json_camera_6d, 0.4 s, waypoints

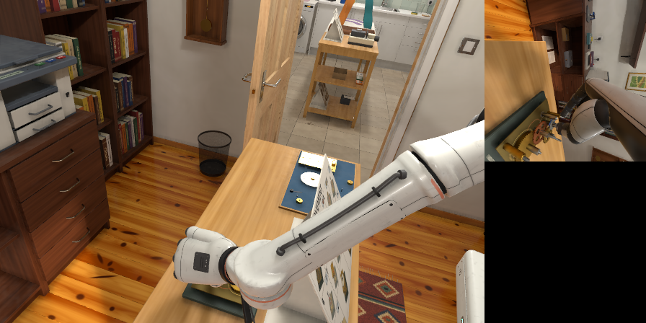R -77 237 782, 9 19 98, -99 -7 11, 4, tips 21 48 176, 22 85 179, 9 63 95, -13 57 86, -32 58 78. Base. Camera 1537, 10 -84 -54
{"arm": {"position": [-0.077, 0.237, 0.782], "rotation": [-0.089, 0.978, -0.187, -0.992, -0.070, 0.106], "gripper": 0.004, "thumb": [0.021, 0.048, 0.176], "index": [0.022, 0.085, 0.179], "middle": [0.009, 0.063, 0.095], "ring": [-0.013, 0.057, 0.086], "little": [-0.032, 0.058, 0.078]}, "base": [0.000, 0.000, 0.000]}

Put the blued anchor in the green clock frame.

{"arm": {"position": [-0.073, 0.214, 0.766], "rotation": [-0.097, 0.977, -0.191, -0.992, -0.079, 0.102], "gripper": 0.005, "thumb": [0.021, 0.048, 0.176], "index": [0.022, 0.084, 0.178], "middle": [0.009, 0.064, 0.102], "ring": [-0.014, 0.056, 0.091], "little": [-0.031, 0.058, 0.081]}, "base": [0.000, 0.000, 0.001]}
